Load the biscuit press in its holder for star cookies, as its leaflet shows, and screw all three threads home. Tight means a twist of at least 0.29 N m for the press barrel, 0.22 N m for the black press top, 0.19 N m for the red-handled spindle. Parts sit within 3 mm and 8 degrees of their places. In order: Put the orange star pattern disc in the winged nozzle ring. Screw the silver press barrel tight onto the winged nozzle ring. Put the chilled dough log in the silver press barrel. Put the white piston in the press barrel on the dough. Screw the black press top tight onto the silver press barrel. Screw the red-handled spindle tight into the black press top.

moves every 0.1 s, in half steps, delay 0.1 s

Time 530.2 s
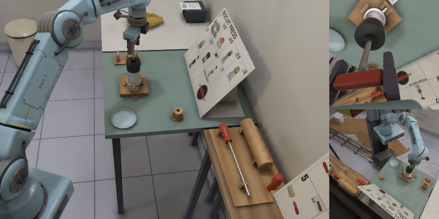C548 R485673490499600500545500589057e438618424

R519498482500610497500e481506510
R516498476501612499500e475502510
R511498472501612499500
R504498471499610499500
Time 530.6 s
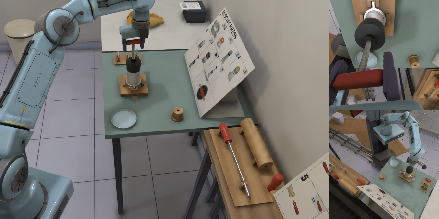C548 R489674486499600501596500527057e435619426

R497498473499610499500
R493498475499612499500
R487498475501612499500
R483498480501612499500
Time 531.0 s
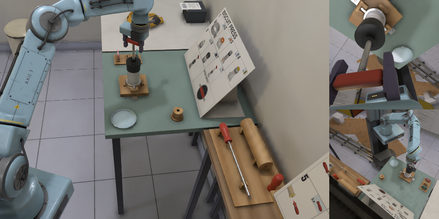C548 R487674480500600500578500437057e425619428

R479498484500610500500
R481498488500594500500e459524517
R483498493501570499500e463532521
R490496496500542497500e474528517
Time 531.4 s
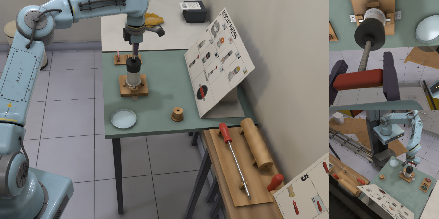C548 R483674477500600500520500402057e416624432

R496498499499518499500
R500498500500504500500
hold
hold
hold
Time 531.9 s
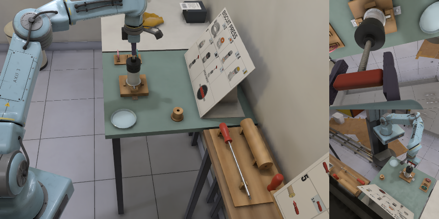C548 R483674477500600499513499401057e415626433

hold
R501494499
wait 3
R500498497500500500515
R501498496e495508503
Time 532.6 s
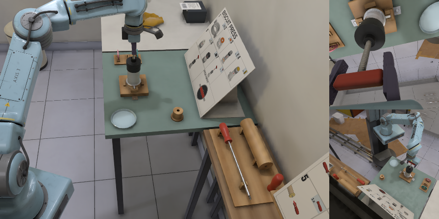C548 R483674477500600499513499401057e415626433

R501498493500496500500e495512506
R502500494500488500500e497508503
R511502496500468500500
R518502500500444500500
